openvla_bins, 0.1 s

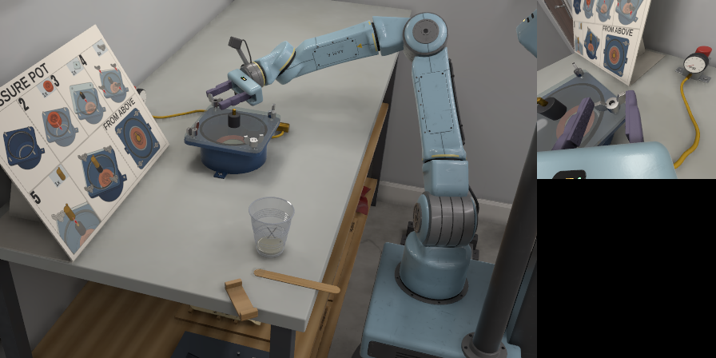R -125 -192 1437, -84 43 -34, -54 -52 67, 48. Camera 732, 3 -84 -55

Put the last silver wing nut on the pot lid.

127 122 124 130 127 126 194
